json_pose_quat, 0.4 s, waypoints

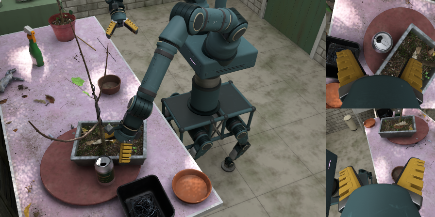R 477 -46 292, 9 84 -54, 99 -12 -3, 87. L 682 495 175, 54 7 -84, 13 -99 0, 87. Camera 813 1239 1086, -28 -67 -69, -93 38 1
{"right": {"position": [0.477, -0.046, 0.292], "rotation": [0.328, -0.660, -0.576, -0.352], "gripper": 0.087}, "left": {"position": [0.682, 0.495, 0.175], "rotation": [0.018, -0.957, -0.063, -0.284], "gripper": 0.087}}

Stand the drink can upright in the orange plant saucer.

{"left": {"position": [0.697, 0.496, 0.158]}}
